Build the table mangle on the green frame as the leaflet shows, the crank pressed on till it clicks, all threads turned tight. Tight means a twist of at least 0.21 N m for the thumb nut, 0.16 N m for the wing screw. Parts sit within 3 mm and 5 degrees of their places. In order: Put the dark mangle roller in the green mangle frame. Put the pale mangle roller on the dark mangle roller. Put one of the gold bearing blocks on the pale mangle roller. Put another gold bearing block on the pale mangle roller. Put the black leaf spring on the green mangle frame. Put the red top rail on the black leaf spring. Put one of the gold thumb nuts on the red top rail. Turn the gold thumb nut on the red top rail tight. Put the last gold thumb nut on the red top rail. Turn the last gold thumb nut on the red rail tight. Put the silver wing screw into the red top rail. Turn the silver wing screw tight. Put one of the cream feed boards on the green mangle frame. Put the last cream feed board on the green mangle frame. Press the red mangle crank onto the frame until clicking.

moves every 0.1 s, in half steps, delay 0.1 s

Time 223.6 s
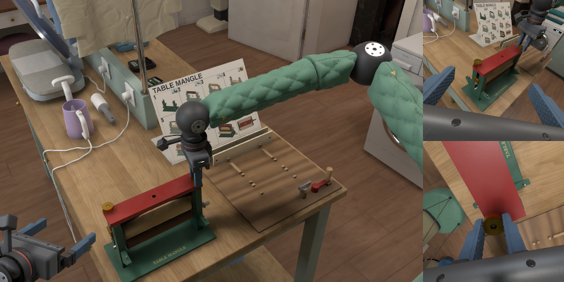C538 R482707463500600500474500597027e603633500 L420670389530537588595500468110e440685225

R502498498500612500500
R504498498500614500500
R504498498500616500500e484468480
R504498498500616500500
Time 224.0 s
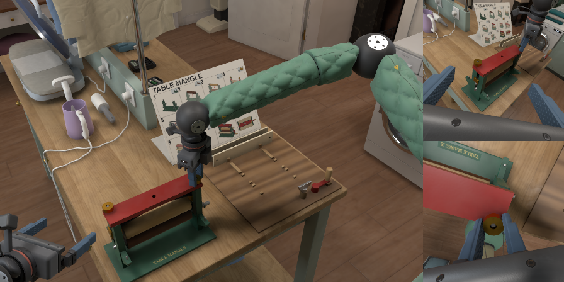C538 R482707463500600500553500585027e603626497 L420670389530537588595500468110e440685225

R502498498500616500500
R502498498500614500500e478464474
R502498498500616500500
R504498498500614500500
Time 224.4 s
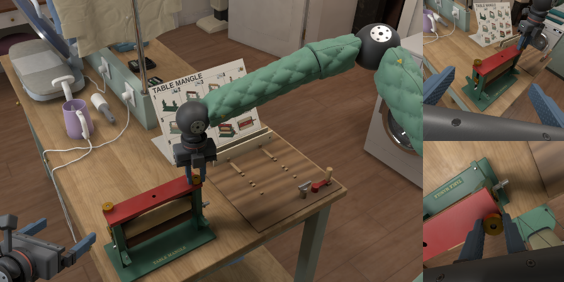C538 R482707463500600500598500518027e602617492 L420670389530537588595500468110e440685225

R504498498500614500500
R504498498500614500500e475460465
R504498498500614500500
R502498498500606500500
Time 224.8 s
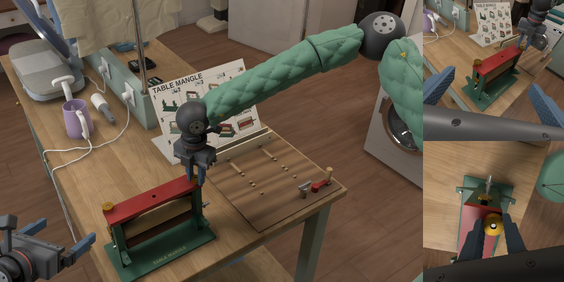C538 R482707463500600500579500439027e600607486 L420670389530537588595500468110e440685225

R502498498500568500500
hold
hold
hold
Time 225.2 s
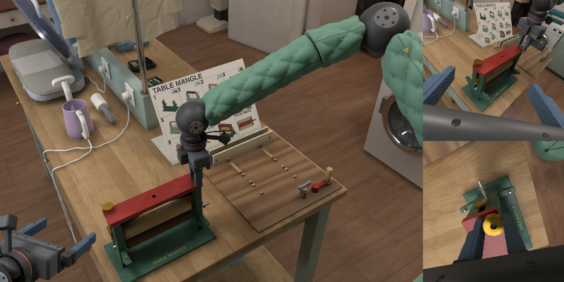C538 R482707463500600500540500408027e598601480 L420670389530537588595500468110e440685225

R504498498500500500510
R504498498500500500509
hold
hold
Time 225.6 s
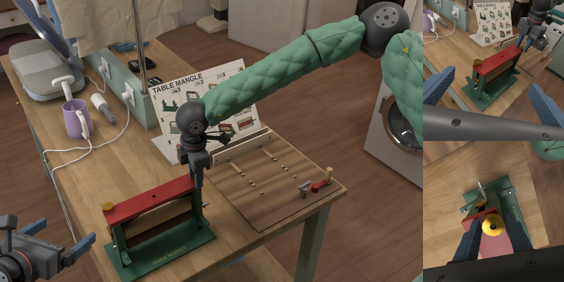C538 R482707463500600500539500408036e598600480 L420670389530537588595500468110e440685225

R504496500500492500500
R504496500500456500500
R502498500500418500500
R502498500500398500500
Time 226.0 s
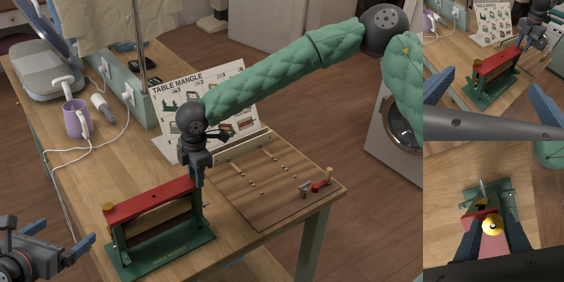C538 R482707462500600500558500418036e599602482 L420670389530537588595500468110e440685225

R504498500500396500500
R504498498500394500500e495552530
R504498498500394500500
R502496498500396500500
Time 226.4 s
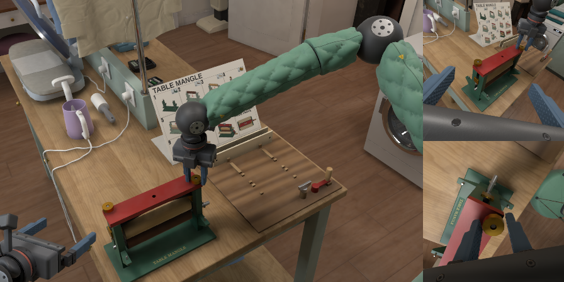C538 R482707463500600500598500480036e601612489 L420670390530537588595500468110e440685225

R502498498500396500500
R504498500500394500500e492550521
R504496500500392502500
R504496498498394502500e490542515
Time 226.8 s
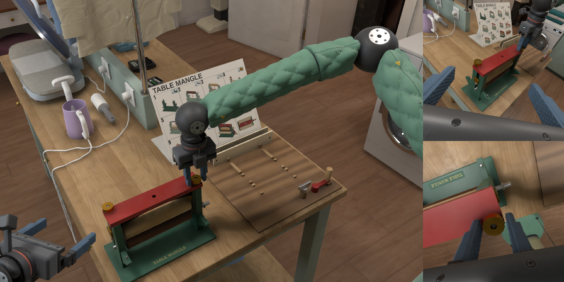C538 R482707463500600500584500554036e602621494 L420670389530537588595500468110e440685225

R504498498500396500500
R502498498500392500500
R502498500500394500500
R502498500500394500500e487540511
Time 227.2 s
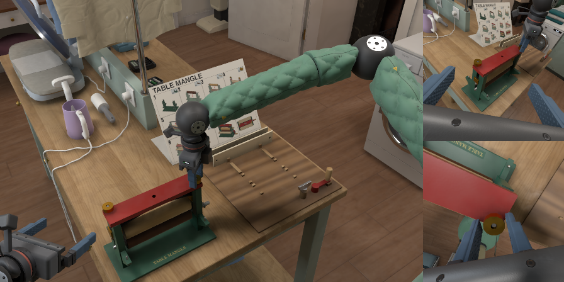C538 R482707462500600500524500597036e603628498 L420670389530537588595500468110e440685225

R504498500500394500500
R504496498500394500500
R504496498500394500500e487534507
R502498498500394502500
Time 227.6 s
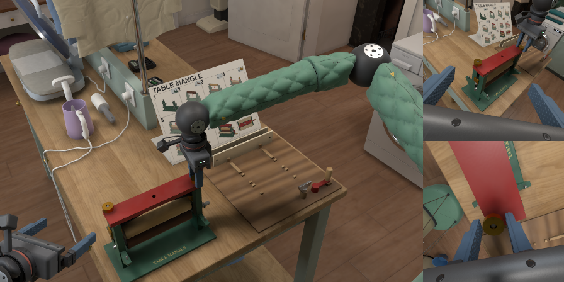C538 R482707463500600500450500587036e603635500 L420670389530537588595500468110e440685225

R502498498500394500500
R504498500500394500500e485532505
R504496500500394500500
R504498498500394500500
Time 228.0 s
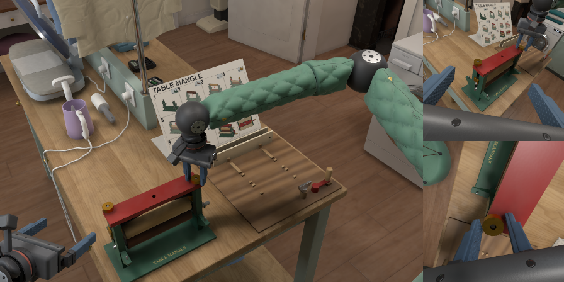C538 R482707463500600500404500528036e603641502 L420670389530537588595500468110e440685225

R504498498500400500500
R502496500500436500500
R504498500500474500500
hold
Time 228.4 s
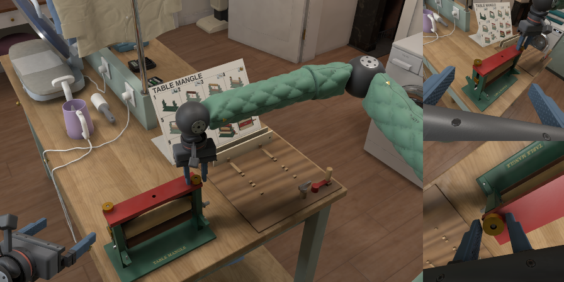C538 R482707463500600500404500472036e603646503 L420670389530537588595500468110e440685225

R504496498500500500464
R502496498
hold
hold
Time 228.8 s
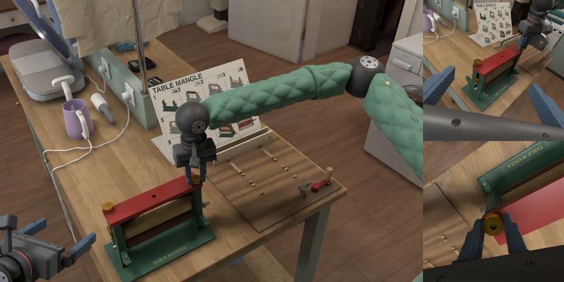C538 R482707463500600500404500471028e603646503 L420670389530537588595500468110e440685225

R502498500500508502500
R502498500500544502500e488494495
R502498500500582500500
R504498500500602500500e487480491
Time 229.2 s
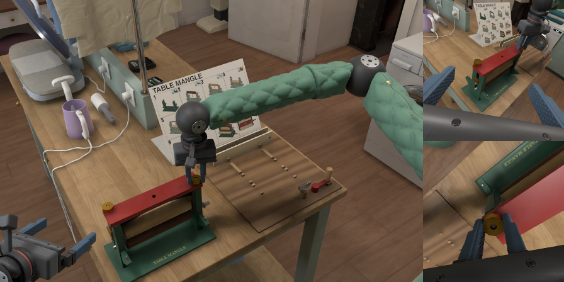C538 R482707463500600500400500492027e603645503 L420670389530537588595500468110e440685225

R504498500500604500500
R504498500500608500500
R504498500500608500500e487478489
R504498498500608500500
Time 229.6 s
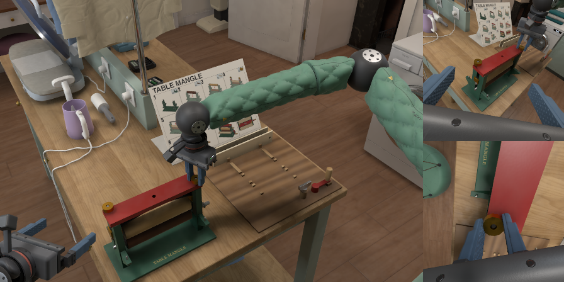C538 R482707463500600500422500562027e603640502 L420670389530537588595500468110e440685225

R504498498500606500500
R504498498500604500500e485476487
R504498498500608500500
R504498498500606500500
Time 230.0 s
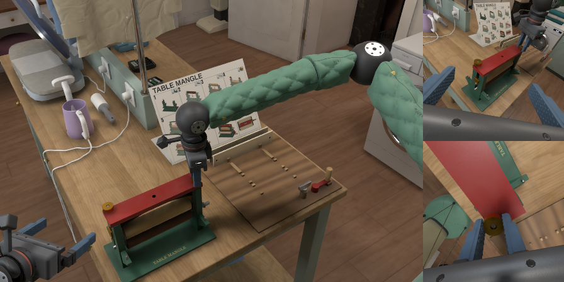C538 R482707463500600500486500599027e603634500 L420670389530537588595500468110e440685225

R504498498500606500500e483474484
R504498498500606500500
R504498498500604500500
R504498498500606500500e482472482
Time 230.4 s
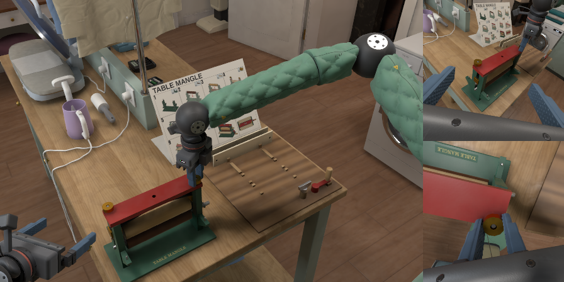C538 R482707463500600500559500581027e603626497 L420670389530537588595500468110e440685225

R504498498500608500500
R504498498500606500500
R504498498500606500500e480470476
R504498498500606500500
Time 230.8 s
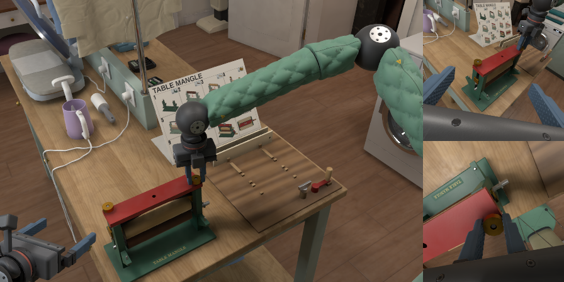C538 R482707463500600500598500517027e602619493 L420670389530537588595500468110e440685225

R502498498500606500500
R502498498500606500500e477464472
R502498498500606500500
R502498498500606500500
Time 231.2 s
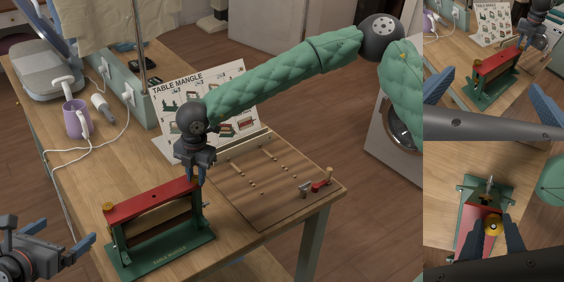C538 R482707463500600500583500445027e600610488 L420670389530537588595500468110e440685225

R502498498500600500500
R502498498500564500500
R502498498500526500500
hold
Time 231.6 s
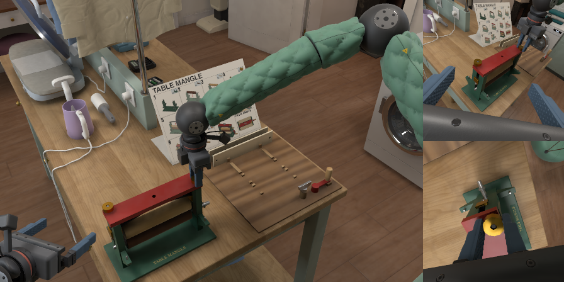C538 R482707463500600500540500408027e599602482 L420670389530537588595500468110e440685225

hold
R502498498500498500510
R502498498500498500509
hold
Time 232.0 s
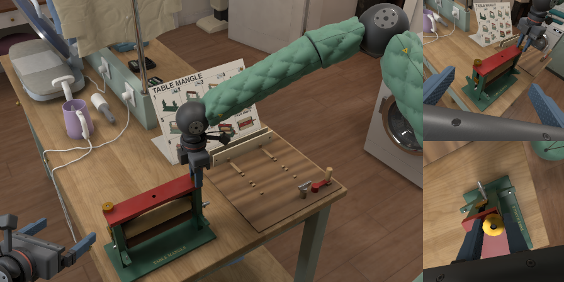C538 R482707463500600500539500408037e598602481 L420670389530537588595500468110e440685225

hold
R504496500500492500500
R504496500500458500500
R504496498500418500500
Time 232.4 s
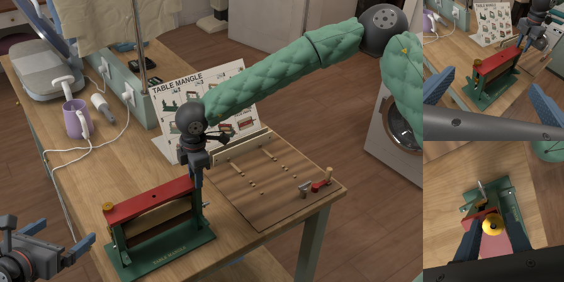C538 R482707463500600500544500410036e598602482 L420670389530537588595500468110e440685225

R504498500500398502500
R504498500500394502500e495554530
R504498500500394500500
R502496498500394500500
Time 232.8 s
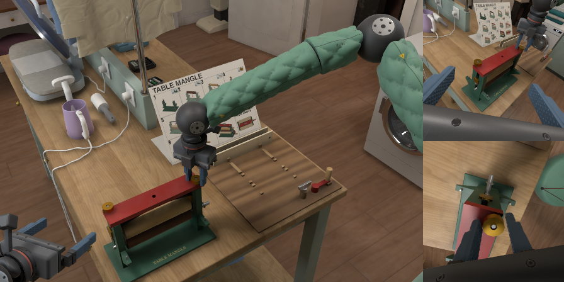C538 R482707463500600500593500462036e601611488 L420670390530537588595500468110e440685225

R502496498500396500500
R504498498500392500500e492546521
R504498500500396500500
R504498500500396502500
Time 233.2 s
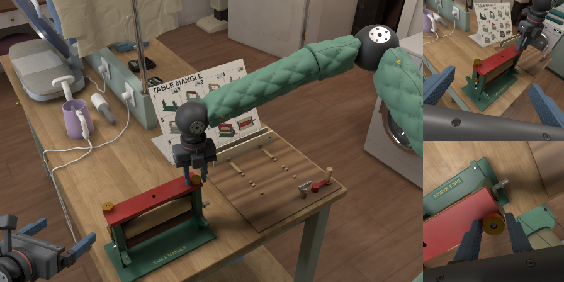C538 R482707463500600500593500537036e602619493 L420670389530537588595500468110e440685225

R504498498500394502500
R504498498500394500500
R502496498500396500500e485538511
R502498500500396500500
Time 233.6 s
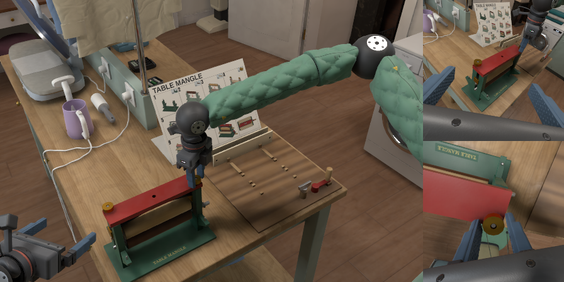C538 R482707463500600500542500591036e603628498 L420670389530537588595500468110e440685225

R504496500500392500500
R504498500500392500500e489538509
R502498498500394502500
R502498498500396502500
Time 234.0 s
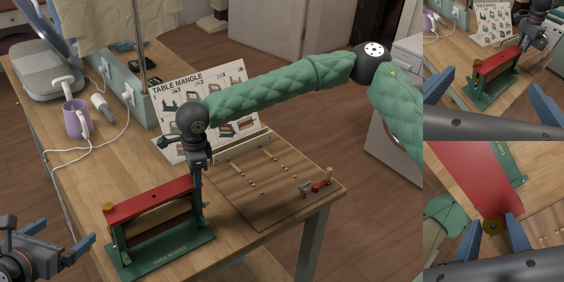C538 R482707463500600500467500594036e603634500 L420670389530537588595500468110e440685225

R504498498500394500500
R504498500500394500500e485530505
R502498498500394500500
R502496498500394500500
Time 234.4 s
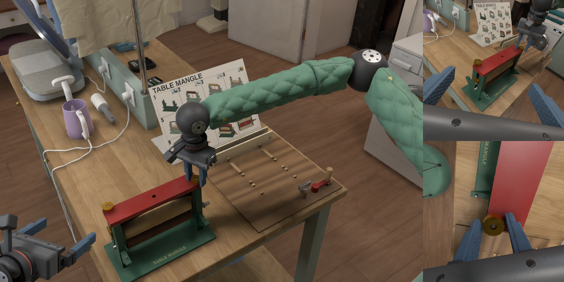C538 R482707463500600500411500545036e603640502 L420670389530537588595500468110e440685225

R504498498500396500500
R504496500500404500500e488528503
R504498500500438500500
R504496500500476500500
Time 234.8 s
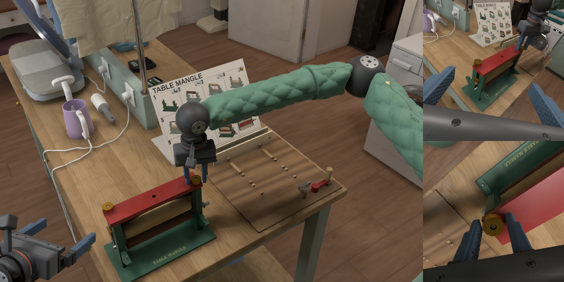C538 R482707463500600500403500476036e603645503 L420670389530537588595500468110e440685225

hold
R502496498500500500464
hold
hold
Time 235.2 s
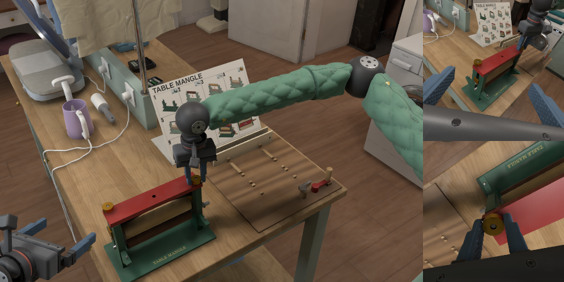C538 R482707463500600500404500471028e603646503 L420670389530537588595500468110e440685225

hold
R504498500500508502500
R504498500500542502500
R504498500500580500500e487488493
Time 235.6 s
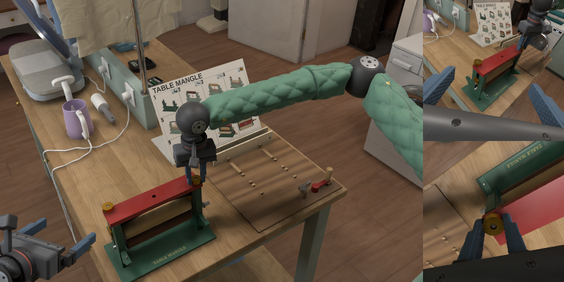C538 R482707463500600500403500476028e603646504 L420670389530537588595500468110e440685225

R502498498500600500500
R502498498500604500500e485476488
R502498498500604500500
R504498500500606500500
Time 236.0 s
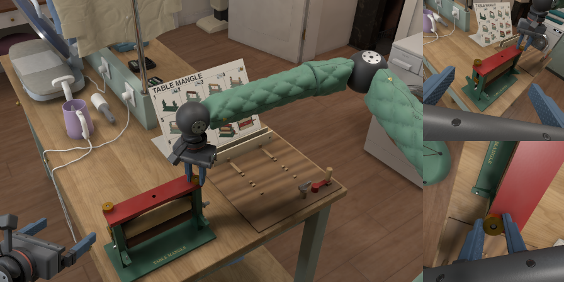C538 R482707463500600500411500545028e603641502 L420670389530537588595500468110e440685225

R504498500500604500500
R504498500500604500500e485480488
R504498498500606500500
R504498498500604500500
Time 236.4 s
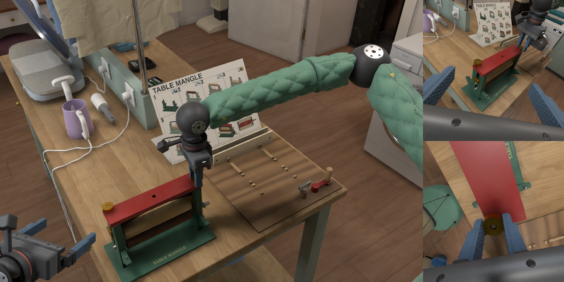C538 R482707463500600500467500594028e603636501 L420670389530537588595500468110e440685225

R504498498500602500500e483474484
R504498498500604500500
R504498498500604498500
R504498498500604500500
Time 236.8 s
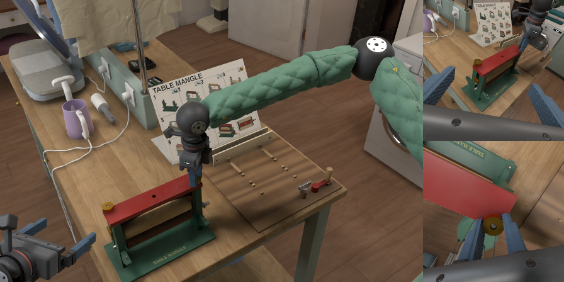C538 R482707463500600500540500592028e603629498 L420670389530537588595500468110e440685225

R502498498500604500500e482470482
R504498498500604500500
R504498498500604500500
R504498498500604500500e480470478
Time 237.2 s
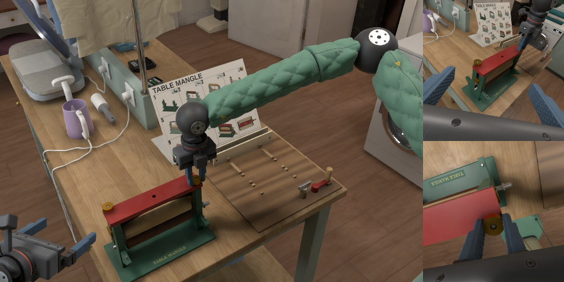C538 R482707463500600500592500539027e602622495 L420670389530537588595500468110e440685225

R504498498500604500500
R502498498500596500500
R504498498500564500500
hold
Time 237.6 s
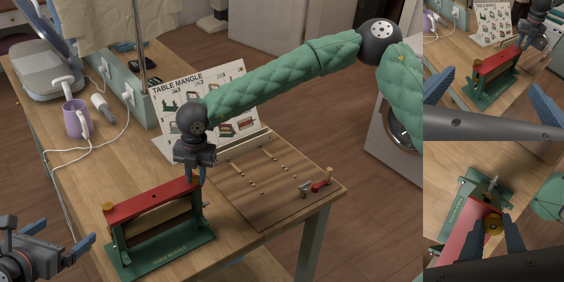C538 R482707463500600500595500470027e601614490 L420670389530537588595500468110e440685225

hold
hold
R502498498500532500500
R502498498500558500500
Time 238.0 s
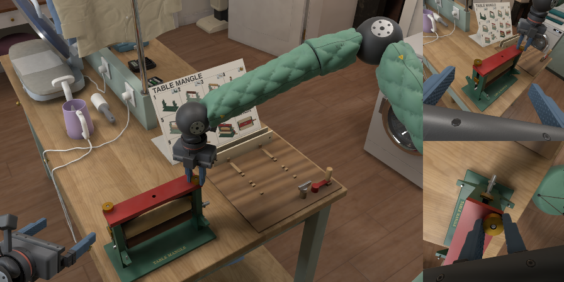C538 R482707463500600500593500464027e601613490 L420670389530537588595500468110e440685225

R502496498500544500500e479488484
R504496498500518500500
hold
hold
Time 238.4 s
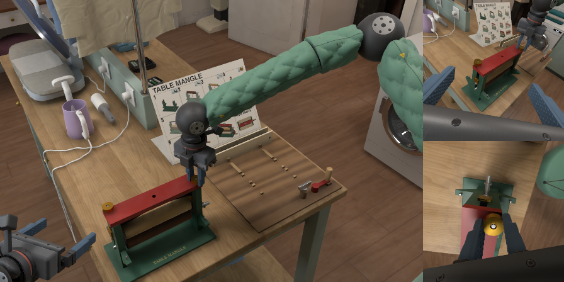C538 R482707463500600500582500442027e600609487 L420670389530537588595500468110e440685225

R504496498500504500510
hold
hold
hold
R504492500500500500500
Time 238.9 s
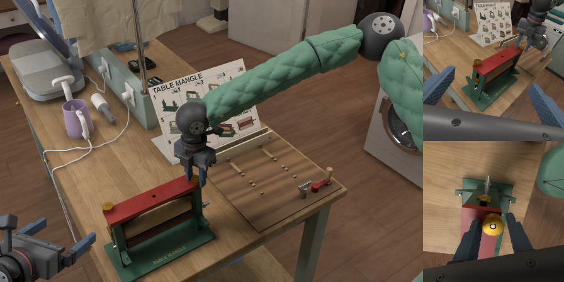C538 R482707462500600500581500442037e600609487 L420670389530537588595500468110e440685225

R510470503500494500500
R518448506500488500485
R531456511500476502500
R543482514500466500500
